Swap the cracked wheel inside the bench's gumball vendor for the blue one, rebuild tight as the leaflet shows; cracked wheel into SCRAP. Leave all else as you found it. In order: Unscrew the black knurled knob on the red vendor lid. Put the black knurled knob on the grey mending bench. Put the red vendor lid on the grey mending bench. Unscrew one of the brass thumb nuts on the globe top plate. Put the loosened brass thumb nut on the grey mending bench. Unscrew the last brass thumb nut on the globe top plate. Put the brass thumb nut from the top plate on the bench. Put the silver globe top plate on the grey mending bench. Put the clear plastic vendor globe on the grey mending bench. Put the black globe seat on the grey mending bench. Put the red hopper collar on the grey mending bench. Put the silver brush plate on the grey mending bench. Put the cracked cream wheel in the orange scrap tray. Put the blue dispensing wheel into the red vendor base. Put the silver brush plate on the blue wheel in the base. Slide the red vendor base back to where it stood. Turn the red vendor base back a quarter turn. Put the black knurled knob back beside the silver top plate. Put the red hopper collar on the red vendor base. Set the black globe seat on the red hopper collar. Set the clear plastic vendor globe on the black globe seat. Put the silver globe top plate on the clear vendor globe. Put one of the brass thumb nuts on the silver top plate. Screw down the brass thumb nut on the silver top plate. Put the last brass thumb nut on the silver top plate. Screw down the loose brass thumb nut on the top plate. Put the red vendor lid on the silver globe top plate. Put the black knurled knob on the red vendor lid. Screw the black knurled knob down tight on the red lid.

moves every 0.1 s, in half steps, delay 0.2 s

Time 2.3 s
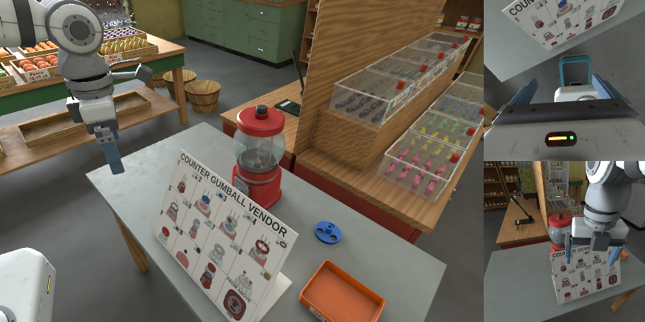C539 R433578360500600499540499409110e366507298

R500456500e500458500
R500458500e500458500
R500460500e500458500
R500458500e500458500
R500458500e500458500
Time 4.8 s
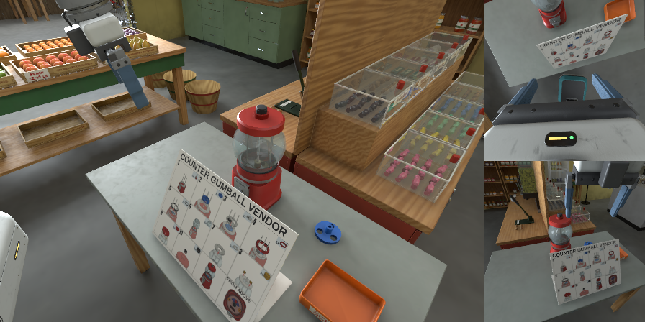C539 R449550369521597514556500417110e370471301

R522516513507494489500
R510506505505498493500
hold
hold
R500500500
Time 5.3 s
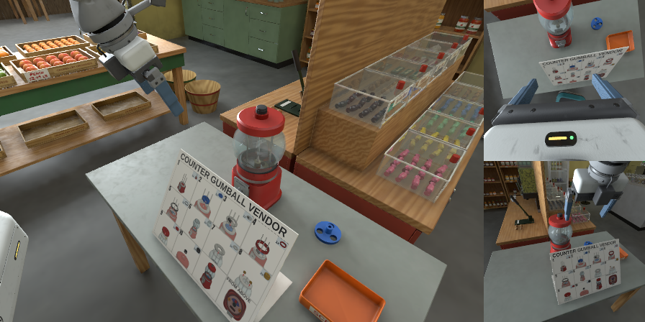C539 R458557374531591526564500423110e373472303

hold
hold
hold
B502500500
B508500500
B517500500
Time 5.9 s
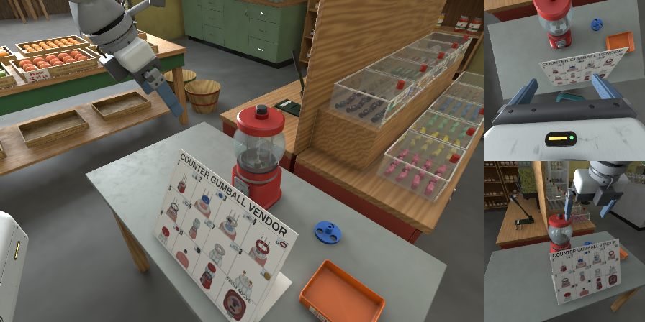C539 R458557374532591526564500423110e373472303

B525500500
B532500500
B539500500
B544500500
B546500500
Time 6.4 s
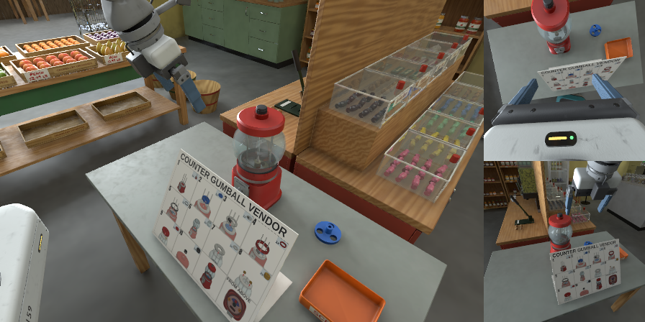C539 R469556379532591526564500423110e382472307

B547500500
B546500500
B543500500
B538500500
B531500500
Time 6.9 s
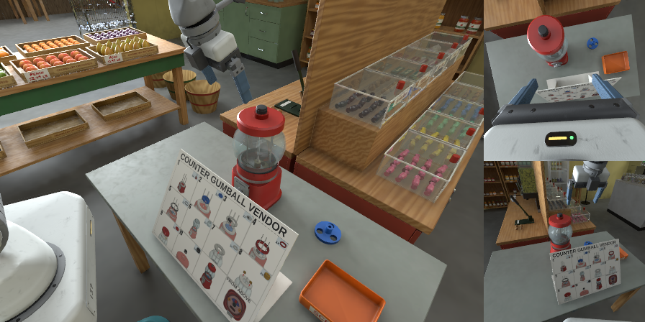C539 R492557389532591526564500423110e405472317

B524500500
B515500500
hold
hold
hold
